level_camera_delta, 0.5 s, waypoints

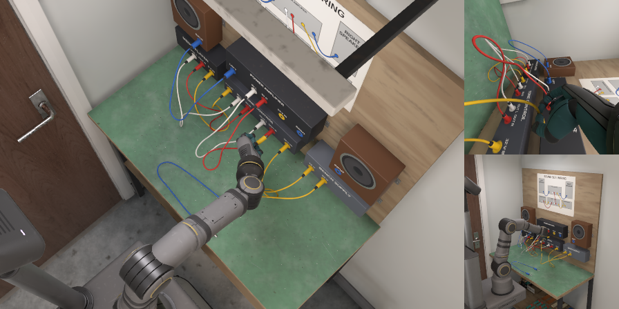R 64 1359 598, 46 75 49, -47 -26 84, 0, tips 13 31 91, 17 45 93, 6 38 53. Base. Camera 1593, 0 92 39, 100 0 0

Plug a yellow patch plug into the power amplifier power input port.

R513488527506470502500t503513492i501487491m500500500 B500500500
